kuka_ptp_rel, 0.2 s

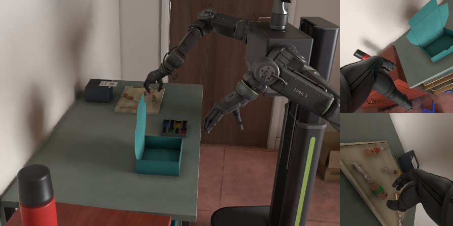R joints 98 64 -124 117 34 -65 70, 499 -331 60, -1 -34 -94, 100 -2 0, 33, tips 13 17 104, 20 62 106, 5 62 105, -8 33 56, -18 33 50. L joints -58 64 85 127 86 -81 11, 335 459 254, 0 0 -100, -100 0 0, 81, tips 13 10 103, 18 -89 104, 3 -90 105, -11 -90 102, -24 -88 86. Torso joints 698. Base. Camera 587 1511 787, -8 -91 -42, -100 8 2

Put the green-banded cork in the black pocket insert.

R: PTP_REL {A1 -3.07, A2 -2.29, A3 0.25, A4 -1.42, A5 -2.10, A6 -0.34, A7 3.24}
R: GRIP(32.8)
L: PTP_REL {A1 0.02, A2 -0.07, A3 0.05, A4 0.08, A5 0.02, A6 -0.04, A7 0.00}
